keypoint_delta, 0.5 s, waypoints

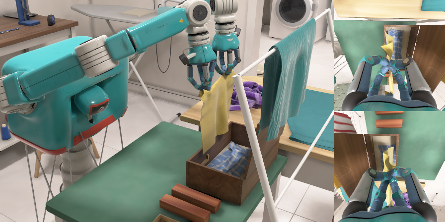R 104 436 1053, 14 98 -10, -19 13 97, 0, tips 0 -2 115, 9 0 120, 0 4 127, -5 0 128. L 182 435 1173, 8 100 -3, 97 -7 21, 1, tips 0 5 118, 11 0 116, 0 -10 120, -6 0 120. Base. Camera 737, -1 44 90, 100 1 0

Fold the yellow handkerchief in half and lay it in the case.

R503500498502500500502500500t500515487i467500467m500449443r553500443 L502502500500500495508500497t500479483i475500481m500535466r534500465 B500500500
